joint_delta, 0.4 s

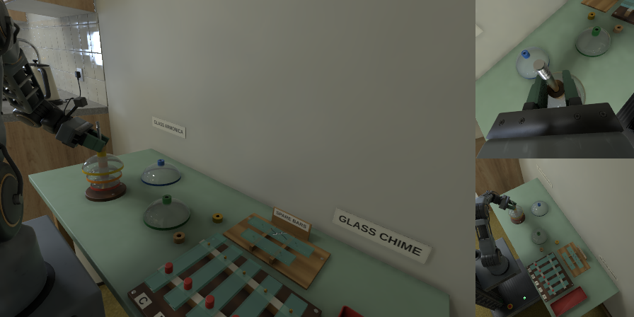R joints -67 33 101 -57 80 -44, 366 328 174, 67 -55 -50, -64 -77 -1, 28. Torso joints 449. Camera 84 -444 439, 73 58 -36, 64 -76 8

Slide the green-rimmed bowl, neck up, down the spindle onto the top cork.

R501501499499499500521
